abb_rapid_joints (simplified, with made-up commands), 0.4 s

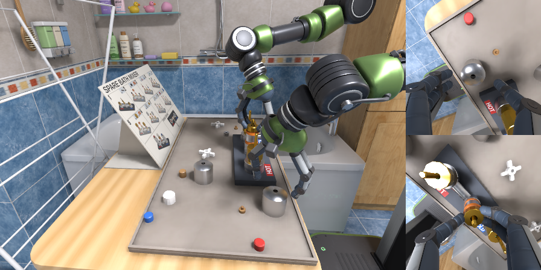R joints -21 26 55 30 -102 57, 529 -5 130, 5 -5 -100, 81 -58 7, 25, tips 0 -22 144, 12 19 145, -12 21 146. L joints 6 -3 85 30 -53 130, 495 222 92, 0 0 -100, 85 -53 0, 74, tips 0 46 145, 12 -45 146, -12 -45 147. Torso joints 832. Base. Camera 606 650 406, 11 -90 -43, -99 -11 -3
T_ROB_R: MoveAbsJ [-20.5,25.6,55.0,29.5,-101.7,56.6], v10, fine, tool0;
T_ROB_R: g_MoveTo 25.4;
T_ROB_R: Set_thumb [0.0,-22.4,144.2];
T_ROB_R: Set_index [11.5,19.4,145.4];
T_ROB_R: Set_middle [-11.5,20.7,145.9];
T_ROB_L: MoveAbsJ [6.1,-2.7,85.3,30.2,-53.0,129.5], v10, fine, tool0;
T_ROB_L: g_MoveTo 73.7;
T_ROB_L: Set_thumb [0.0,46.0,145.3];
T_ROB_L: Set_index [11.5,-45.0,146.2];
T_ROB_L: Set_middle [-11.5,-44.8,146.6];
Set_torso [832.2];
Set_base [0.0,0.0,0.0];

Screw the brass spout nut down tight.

T_ROB_R: MoveAbsJ [-19.9,13.4,73.1,32.8,-68.3,115.3], v200, fine, tool0;
T_ROB_R: g_MoveTo 10.9;
T_ROB_R: Set_thumb [0.0,1.5,134.2];
T_ROB_R: Set_index [11.5,1.7,138.6];
T_ROB_R: Set_middle [-11.5,1.8,139.1];
T_ROB_L: MoveAbsJ [6.1,-2.8,85.4,30.1,-53.0,129.6], v10, fine, tool0;
T_ROB_L: Set_thumb [0.0,46.1,144.8];
T_ROB_L: Set_index [11.5,-45.4,146.1];
T_ROB_L: Set_middle [-11.5,-45.5,146.4];
Set_base [-0.1,-0.1,0.0];
